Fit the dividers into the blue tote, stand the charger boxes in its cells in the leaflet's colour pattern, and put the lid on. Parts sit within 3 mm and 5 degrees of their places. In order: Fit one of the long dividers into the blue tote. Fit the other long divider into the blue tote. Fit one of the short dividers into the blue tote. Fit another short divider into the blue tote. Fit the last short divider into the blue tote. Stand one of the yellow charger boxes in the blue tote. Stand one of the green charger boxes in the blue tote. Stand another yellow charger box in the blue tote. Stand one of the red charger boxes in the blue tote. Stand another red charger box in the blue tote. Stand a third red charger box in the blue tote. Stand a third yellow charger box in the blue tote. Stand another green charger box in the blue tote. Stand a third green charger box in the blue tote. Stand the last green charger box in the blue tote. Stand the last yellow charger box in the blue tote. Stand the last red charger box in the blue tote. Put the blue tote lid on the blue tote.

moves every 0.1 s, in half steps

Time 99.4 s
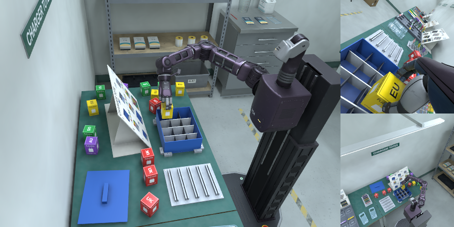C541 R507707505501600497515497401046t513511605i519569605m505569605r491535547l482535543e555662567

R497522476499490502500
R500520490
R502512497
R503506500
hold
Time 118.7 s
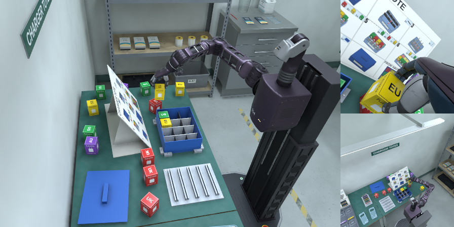C541 R497705539497600501400497496046t513510605i520568605m506569605r492534548l482534543e574663584

R528500385498490499500r499501499l500501500
R527498387498490499500
R528498385498490499500
R527500387500490500500
R526498388500490500500e445480439
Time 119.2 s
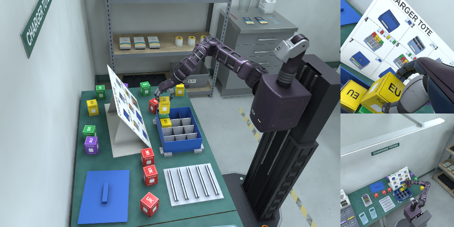C541 R504705511498600500401498488046t513510605i520568605m506569605r491535547l482535543e561659574

R527500394500492500500e449478437
R523502406500492500500e457478440
R519510425498494499500e467480447
R514518446498494499500e476486458
R510522465e484496474
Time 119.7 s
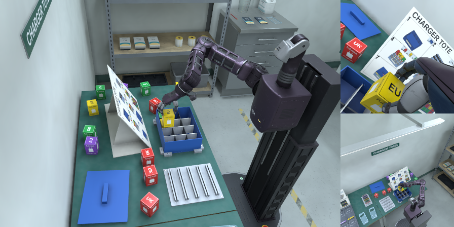C541 R508707490498600500402498482046t513510605i520568605m506569605r491535547l482535543e551654560

R506522485
R503514495
hold
hold
hold
R503502500503500502500
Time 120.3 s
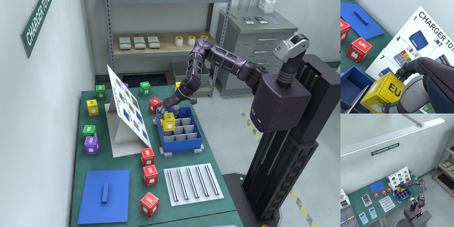C541 R509711488498600499402498481046t513510605i520568605m506569605r491535547l482535543e549655558

R504506498506500502500
R504518498
R501528498
R501532498
R501530498
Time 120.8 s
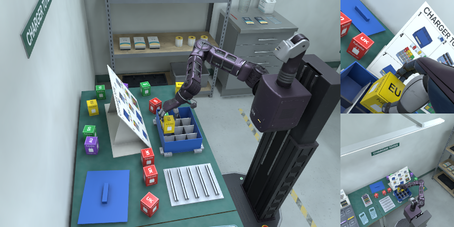C541 R509716488498600502402498481046t513510605i520568605m506569605r491535547l482535543e548657557

R504522498
R504516498
R501508498
R501502498
hold
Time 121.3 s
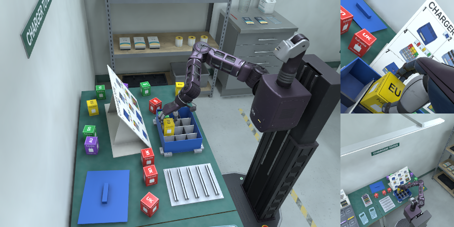C541 R509720488498600502402498481046t513510605i520568605m506569605r491535547l482535543e548659557

hold
hold
R501508498
R501518498
R501526498
R501524498t502519497i500491499m499490498r500501500
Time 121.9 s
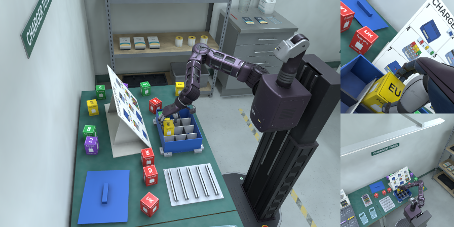C541 R509723488498600502402498481046t513510605i520568605m506569605r491535547l482535543e547661556

R503520500t501507500i500497500m500497500
R503516500t500499500i500501500m500501500r500499500
R503510500t499497500i500503500m500503500r500499500e500500500
R501506498t499496500i500505500m500505500
Rt500493500i500507500m500507500r500499502l500500501
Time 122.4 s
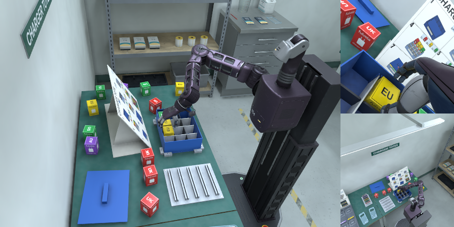C541 R509727488498600502402498481053t513507605i520572605m505572605r491535547l482535543e547663556

Rt500495500i500504500m500504500r500499505l500498505
Rt500498500
Rl500499502
Rr500500502l501500501
R504494498r500500502l501500501
R504484498
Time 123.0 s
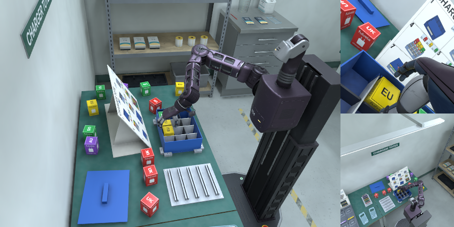C541 R509727488498600502402498481061t513502605i520576605m505576605r492534553l482533548e547663556

R495472487t500498500i500503500m500503500r500500502l500500501
R482464467500498500500l500500502
R466466441500496500500
R452480416499494502500
R442490399497492500500e468496408
